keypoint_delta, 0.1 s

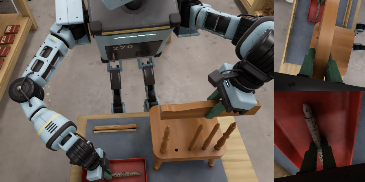R -125 890 255, 36 93 -9, -5 12 99, 12. L 186 478 302, -34 94 -2, -6 0 100, 20. Base. Camera 921, -1 79 61, 100 1 0

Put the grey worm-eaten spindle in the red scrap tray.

R500499500499502512500499489 L500500500501499481499499520 B500500500
